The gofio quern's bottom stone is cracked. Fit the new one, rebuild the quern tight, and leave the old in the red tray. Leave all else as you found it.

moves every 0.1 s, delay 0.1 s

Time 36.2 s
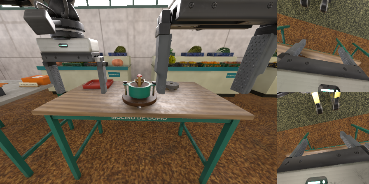C522 R523513284500600500400500501110e588478258 L461526311500600500400500501110e406485266 E500523

hold
R500498500 L500498500
R500493500e500493500 L500493500e500493500
R500486500e500486500 L500486500e500486500
R500481500e500481500 L500481500e500481500
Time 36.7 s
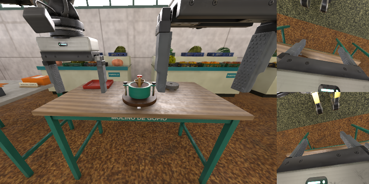C522 R523513284500600500400500501110e588479258 L461525312500600500400500501110e407485266 E500523

R500476500e499479500 L500476500e501479500
R500474500e499478500 L500474500e501478500
R500477500e500479500 L500477500e500479500
R500480500e500480500 L500480500e500480500
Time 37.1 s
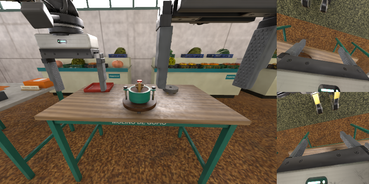C522 R523511284500600500400500501110e587479258 L461524311500600500400500501110e407485266 E500523

R500481500e500480500 L500481500e500480500
R500480500e500480500 L500480500e500480500
R500480500e500480500 L500480500e500480500
R500481500e500480500 L500481500e500480500
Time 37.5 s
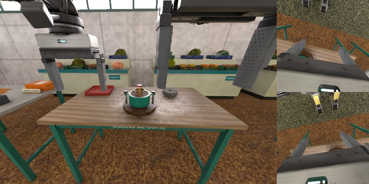C522 R523511284500600500400500501110e587479258 L461524311500600500400500501110e407485266 E500523

R500480500e500480500 L500480500e500480500
R500480500e500480500 L500480500e500480500
R500481500e500480500 L500481500e500480500
R500481500e500480500 L500481500e500480500
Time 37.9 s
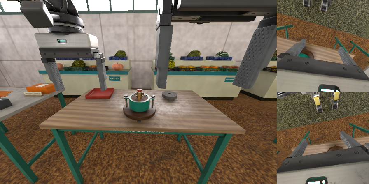C522 R523511284500600500400500501110e587479258 L461524311500600500400500501110e407485266 E500523

R500483500e501480500 L500483500e499481500
R500489500e502483500 L500489500e498484500
hold
hold
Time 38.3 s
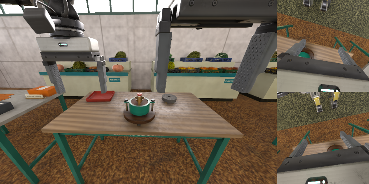C522 R523513284500600500400500501110e588478258 L461526311500600500400500501110e406485266 E500523

hold
hold
hold
B501500500
B506500500
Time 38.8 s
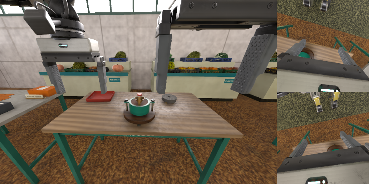C522 R523513284500600500400500501110e588478258 L461526311500600500400500501110e406485266 E500523

B516500500
B528500500
B538500500
B547500499
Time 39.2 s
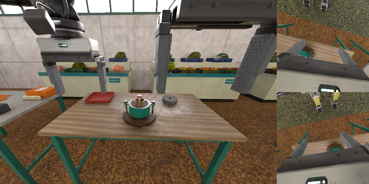C522 R523513284500600500400500501110e588478256 L461525311500600500400500501110e406485264 E500523

B554500499
B560500500
B564500500
B566500499
